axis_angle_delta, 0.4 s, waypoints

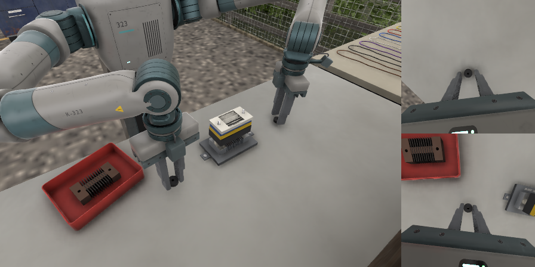R 632 -164 57, -1 0 -100, -6 100 0, 26. L 590 257 27, 0 0 -100, 89 -45 0, 40. Base. Camera 927 -278 512, -60 39 -70, 56 83 -1

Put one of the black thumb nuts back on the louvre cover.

right position: -2.7 8.7 8.0; rotation: -0.01 0.00 1.00 18.6; gripper: 1.3
left position: -0.1 0.0 -1.1; rotation: 0.37 -0.93 0.01 0.6; gripper: 1.3
base: 0.0 0.0 0.0
